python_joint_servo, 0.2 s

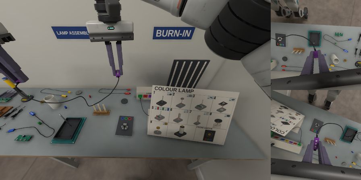R joints 118 -11 -92 45 115 -104 48, 480 74 376, 0 0 -100, -18 98 0, 16. L joints 133 63 -108 85 -73 113 -147, 427 426 376, 0 -1 -100, -19 98 -1, 15. Torso joints 385. Base. Head 0 41. Camera 151 2 562, 75 0 -66, 0 -100 0
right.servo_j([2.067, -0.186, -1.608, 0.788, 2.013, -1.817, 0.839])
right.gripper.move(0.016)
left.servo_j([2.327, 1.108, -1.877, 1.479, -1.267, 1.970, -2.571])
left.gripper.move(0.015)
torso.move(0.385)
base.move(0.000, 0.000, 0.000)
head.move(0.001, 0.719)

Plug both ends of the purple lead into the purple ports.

right.servo_j([2.066, -0.186, -1.607, 0.788, 2.015, -1.820, 0.840])
right.gripper.move(0.000)
left.servo_j([2.327, 1.101, -1.877, 1.480, -1.268, 1.975, -2.575])
left.gripper.move(0.000)
base.move(0.048, -0.001, -0.086)
head.move(0.001, 0.720)
